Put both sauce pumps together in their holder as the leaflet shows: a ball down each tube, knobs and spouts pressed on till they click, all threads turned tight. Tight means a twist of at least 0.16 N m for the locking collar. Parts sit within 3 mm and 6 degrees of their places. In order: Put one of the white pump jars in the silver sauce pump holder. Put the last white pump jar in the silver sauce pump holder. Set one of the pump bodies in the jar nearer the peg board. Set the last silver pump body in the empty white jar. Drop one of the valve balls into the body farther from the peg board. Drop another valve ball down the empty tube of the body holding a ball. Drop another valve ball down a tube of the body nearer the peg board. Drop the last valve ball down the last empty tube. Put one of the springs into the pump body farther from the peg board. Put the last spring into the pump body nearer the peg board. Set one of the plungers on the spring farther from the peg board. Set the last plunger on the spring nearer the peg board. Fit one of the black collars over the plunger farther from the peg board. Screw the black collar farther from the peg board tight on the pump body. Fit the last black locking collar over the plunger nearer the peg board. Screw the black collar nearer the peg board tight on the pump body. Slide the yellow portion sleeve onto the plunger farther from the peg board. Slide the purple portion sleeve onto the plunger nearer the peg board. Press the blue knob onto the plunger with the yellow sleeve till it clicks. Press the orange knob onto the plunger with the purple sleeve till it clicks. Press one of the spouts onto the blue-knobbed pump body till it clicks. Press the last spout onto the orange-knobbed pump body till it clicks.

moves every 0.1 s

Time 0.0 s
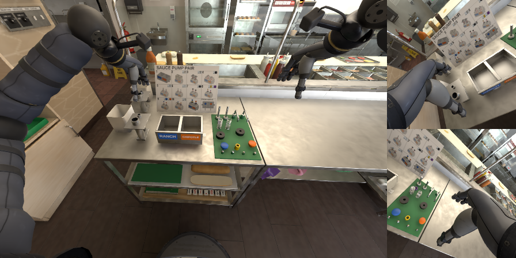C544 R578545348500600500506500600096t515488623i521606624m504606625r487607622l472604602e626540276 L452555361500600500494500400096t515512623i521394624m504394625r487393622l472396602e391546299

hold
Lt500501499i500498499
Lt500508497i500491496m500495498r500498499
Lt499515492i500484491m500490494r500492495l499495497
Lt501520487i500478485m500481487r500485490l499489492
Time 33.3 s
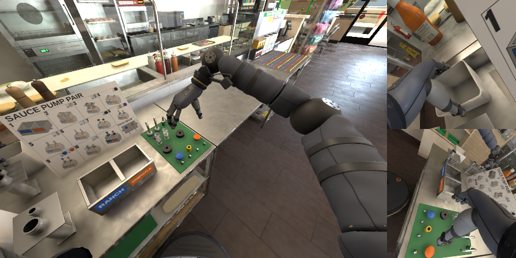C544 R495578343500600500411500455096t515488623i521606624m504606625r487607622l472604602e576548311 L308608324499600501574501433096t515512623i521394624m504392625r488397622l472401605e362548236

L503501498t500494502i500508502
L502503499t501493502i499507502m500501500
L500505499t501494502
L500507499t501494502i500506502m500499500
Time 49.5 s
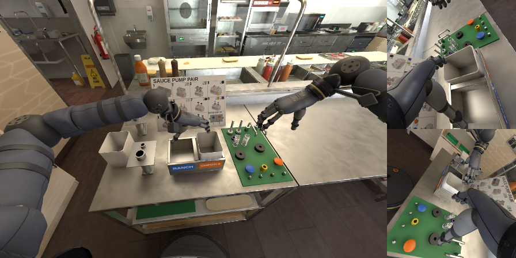C544 R578578334500600500400500501096t515488623i521606624m504606625r487607622l472604602e631551268 L496598339500600501410500457096t515532611i521375611m504375612r487374609l470379588e398556305

L447496501500477500500e461496468
L447496501500477500500e465493467
L447496500500477500500
L446495501500477500500
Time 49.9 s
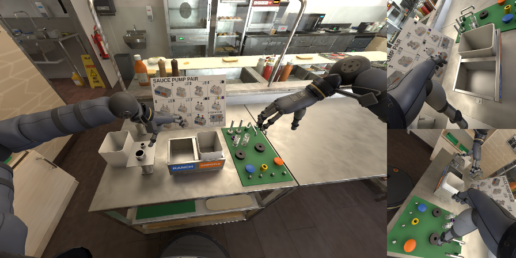C544 R578578334500600500400500501096t515488623i521606624m504606625r487607622l472604602e631551268 L472595340500600501431501428096t515532611i521375611m504375612r487374609l470379588e381553289

L446495501499477501500
L447496501499477501500
L447496501500477500500
L446496501500477500500
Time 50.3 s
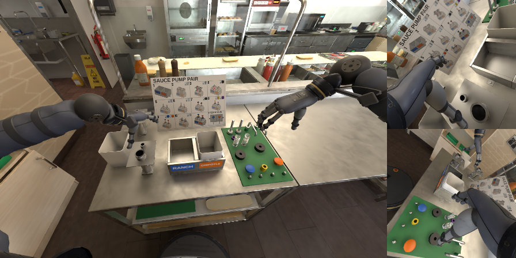C544 R578578334500600500400500501096t515488623i521606624m504606625r487607622l472604602e631551268 L448593340500600501461501408096t515532611i521375611m504375612r487374609l470379588e370552273

L447495501499478500500
L447495501500478501500
L448497501500477501500
L453503501500480500500
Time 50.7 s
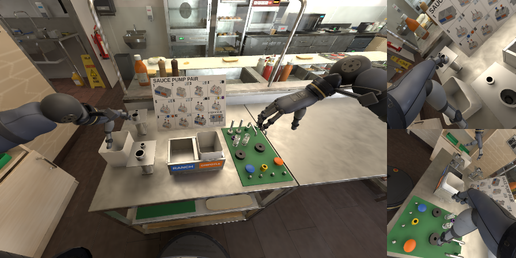C544 R578578334500600500400500501096t515488623i521606624m504606625r487607622l472604602e631551268 L424592341500600500495500400096t515532611i521375611m504375612r487374609l470379588e365551259

L461510501500484500500
L477516500500490500500
L491518500500496501500
L498511500500499501500
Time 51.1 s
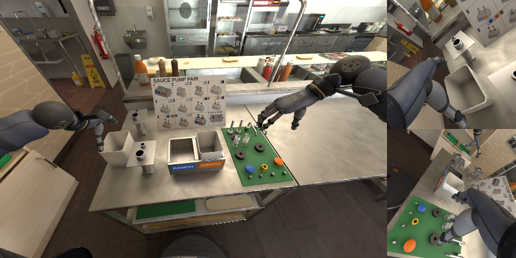C544 R578578334500600500400500501096t515488623i521606624m504606625r487607622l472604602e631551268 L413598341500600500511500401096t515532611i521375611m504375612r487374609l470379588e364551253

hold
hold
hold
hold
L503505502500501500500
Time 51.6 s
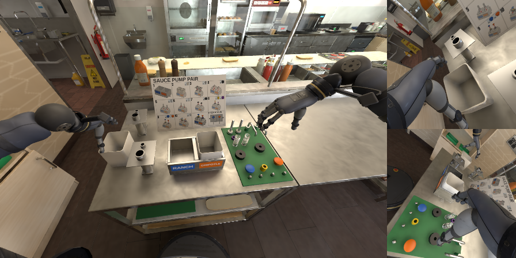C544 R578578334500600500400500501096t515488623i521606624m504606625r487607622l472604602e631551268 L413598341500600500511500401096t515532611i521375611m504375612r487374609l470379588e364551253

L505511503500502500500
L504516502
L501519500
L500519500
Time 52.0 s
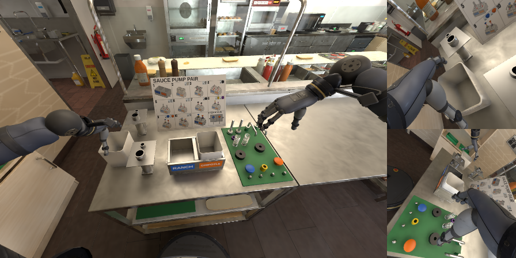C544 R578578334500600500400500501096t515488623i521606624m504606625r487607622l472604602e631551268 L414605341500600500509500400096t515532611i521375611m504375612r487374609l470379588e364552255

L500515500
L500508500
L500503499
hold
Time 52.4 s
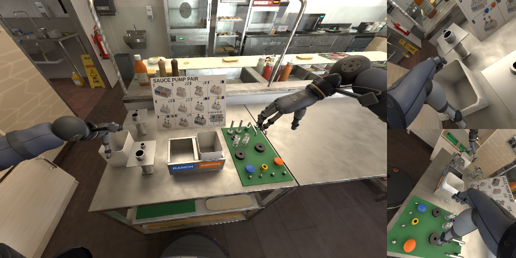C544 R578578334500600500400500501096t515488623i521606624m504606625r487607622l472604602e631551268 L414609341500600500510500400096t515532611i521375611m504375612r487374609l470379588e364553255

hold
Lt500496503i500504503m500504503r500504503l501502503
Lt500495504i500505504m500504504r500505504l501503503
Lm500504504r500505504l501504504
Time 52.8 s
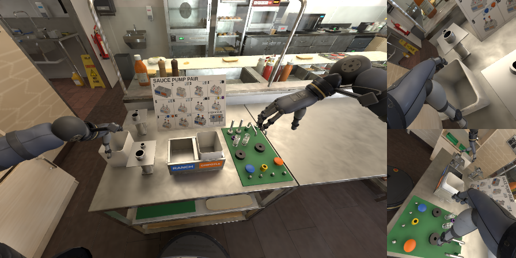C544 R578578334500600500400500501096t515488623i521606624m504606625r487607622l472604602e631551268 L414609341500600500510500400096t515528614i521379614m504378615r488378612l472382592e364553255

Lt500497502i500504504m500505504r500505504l501505505
Li500504504m500506504r500505504l500506505
Lt500498501i500505504m500506504r500505504
Lt500498501i500508504m500505503r500506504l500505504
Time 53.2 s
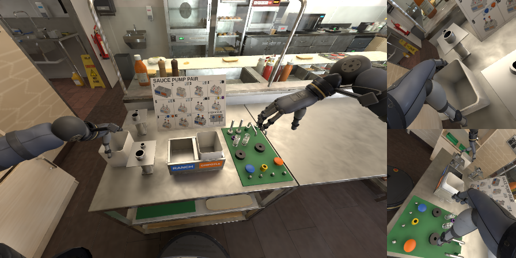C544 R578578334500600500400500501096t515488623i521606624m504606625r487607622l472604602e631551268 L414609341500600500510500400096t515525615i521383618m504384620r488383616l472389598e364553255

Lt500497502i500504502m500505503r500506504l500505503
Lt500496502m500505503r500507503l500504503
Lt500500501m500505503r500506503l500506504
Lt500502499m500502502r500502501
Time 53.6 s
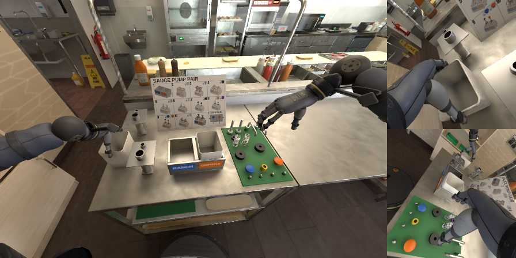C544 R578578334500600500400500501096t515488623i521606624m504606625r487607622l472604602e631551268 L414609342500600501510501400096t515524617i521385619m504389623r488389620l472395602e364553255

Lt500495502i500505502m500501500l500502501
Lt500487504i500507502m500502499r500502501
Lt499482506i500509503m500503499r500503501
Lt499486504m500505500r500505501
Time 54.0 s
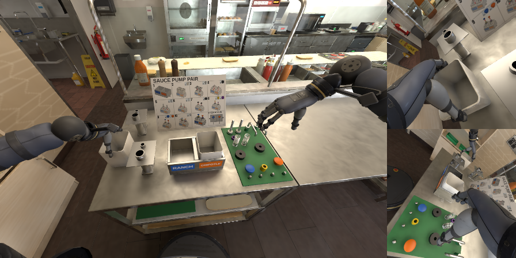C544 R578578334500600500400500501096t515488623i521606624m504606625r487607622l472604602e631551268 L414609341500600500509500400096t516519619i521386619m504388622r487388620l472395602e364553255

Lt498489503i500510504m500506501r500507502
L500501501500500500500t498490503r500506502
Lm501507501
hold
L500499501t497490502r501506502
L500497501
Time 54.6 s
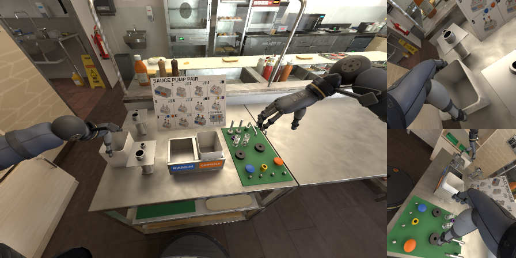C544 R578578334500600500400500501096t515488623i521606624m504606625r487607622l472604602e631551268 L414609341500600500509500400096t516519619i521386619m504388622r487388619l472395602e364553255

L500494500
L500490499t496492502i500511504
L500484500
L500477500
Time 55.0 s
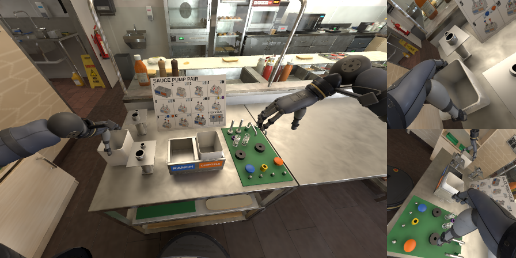C544 R578578334500600500400500501096t515488623i521606624m504606625r487607622l472604602e631551268 L414605341500600500509500400096t516519619i521386619m504388622r488388619l472395602e364552255

L500467500
L500457500e499492502
L503451500e501492507
L507451500e503492512
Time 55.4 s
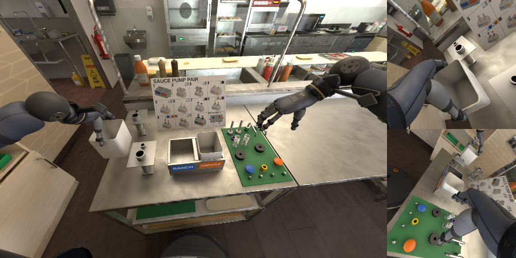C544 R578579334500600500400500501096t515488623i521606624m504606625r487607622l472604602e631551268 L414588341500600500509500400096t515519619i522386619m504388622r488388619l472395602e365550255

L520458498
L534467497t495492502m500507502r501507502
L544478497e514493537
L549486497500499500500e517489540
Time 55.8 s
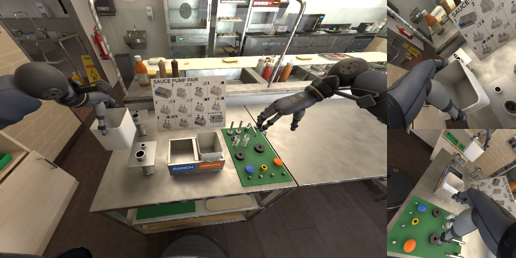C544 R578579334500600500400500501096t515488623i521606624m504606625r487607622l472604602e631551268 L428574340500600500509500400096t515519619i522386619m504388622r488388619l472395602e368548268

L551492496
L551497496
L551499496500500500500t497493502
L551500496
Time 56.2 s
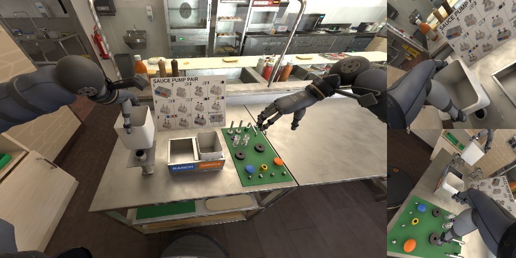C544 R578578334500600500400500501096t515488623i521606624m504606625r487607622l472604602e631551268 L450571338500600500510500401096t514519619i522386620m504388622r488388619l472395602e379544287

L552502496
L551504496500499500500e539491537
L550507496
L549510496e542491529
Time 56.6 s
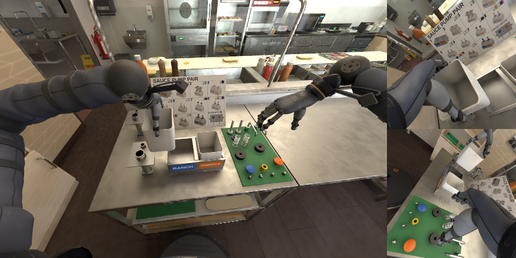C544 R578578334500600500400500501096t515488623i521606624m504606625r487607622l472604602e631551268 L473573337499600500512500401096t514520619i522387620m504388623r488388619l472395602e397540303

L540517496e536492521
L529521497t498492502r500506502e525498514
L516521498
L506518499
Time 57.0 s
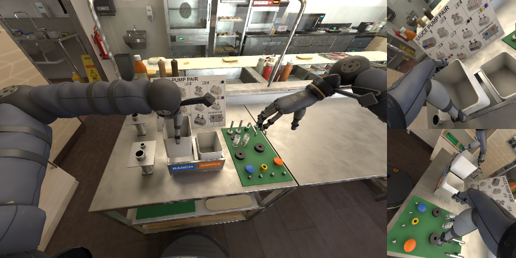C544 R578578334500600500400500501096t515488623i521606624m504606625r487607622l472604602e631551268 L486582335499600500512500401096t515520619i522387620m504388623r488388619l472395602e408540311

L501510499
hold
hold
L501500499501500498500
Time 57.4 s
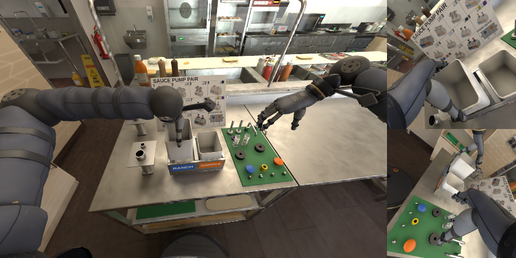C544 R578578334500600500400500501096t515488623i521606624m504606625r487607622l472604602e631551268 L487584335500600500511500401096t515520619i522387620m504388623r488388619l472395602e409541311

L502502499
L502502499500501499500
L501500500
L500499500
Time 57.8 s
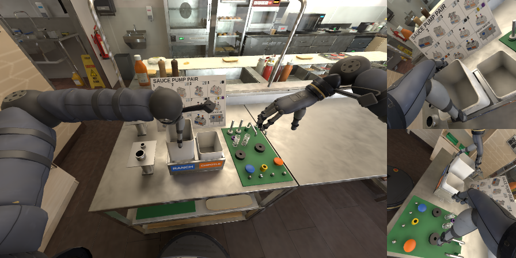C544 R578578334500600500400500501096t515488623i521606624m504606625r487607622l472604602e631551268 L488585335502600501511500401096t515520619i522387620m504388623r488388619l472395602e409542311

Lt499492502i499511504r500507502
hold
L500502499
L500505499
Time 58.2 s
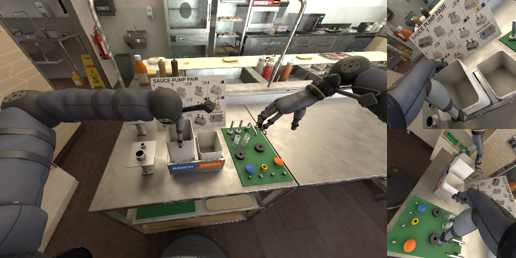C544 R578578334500600500400500501096t515488623i521606624m504606625r487607622l472604602e631551268 L488585335502600501511500401096t516519619i521387620m504388623r487389619l472395602e409542311

L501508499
L500508500
L500506499t496492502m501507501r501506502
L499506499
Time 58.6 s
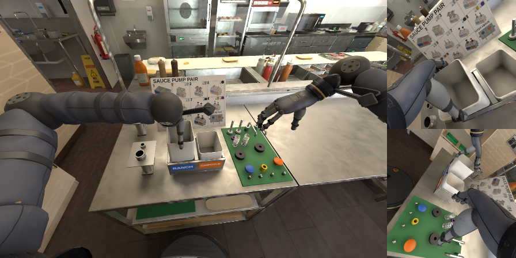C544 R578578334500600500400500501096t515488623i521606624m504606625r487607622l472604602e631551268 L488587335502600501511501401096t517519619i521386620m504388623r488389619l472395602e409544311

hold
hold
L499501499
L499496499t494492502r501507502
L499493499
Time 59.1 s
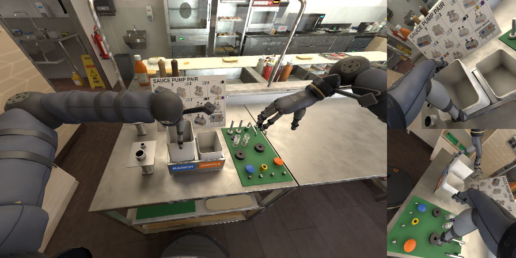C544 R578578334500600500400500501096t515488623i521606624m504606625r487607622l472604602e631551268 L488587335501600500511500401096t516519619i521387620m504388622r488389619l472395602e409543311

L500491499
L500494499
hold
hold
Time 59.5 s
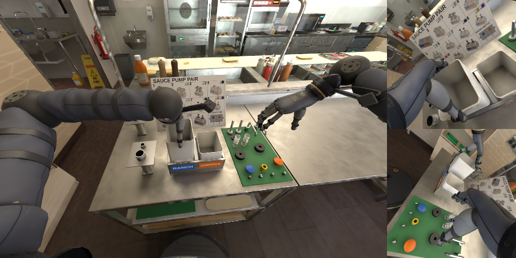C544 R578578334500600500400500501096t515488623i521606624m504606625r487607622l472604602e631551268 L488585335502600501511500401096t515520619i521387620m504388622r488389619l472395602e409542311

L500500501t497492502i500511504
L500502501
L500504500
L500506500
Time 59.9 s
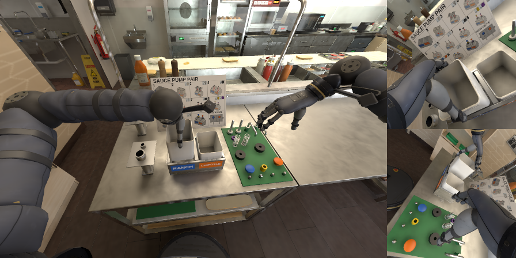C544 R578578334500600500400500501096t515488623i521606624m504606625r487607622l472604602e631551268 L488585335502600500511500401096t515520619i522387620m504389623r488389619l472395602e409543311

L500507500
L500507500
L500505499
hold
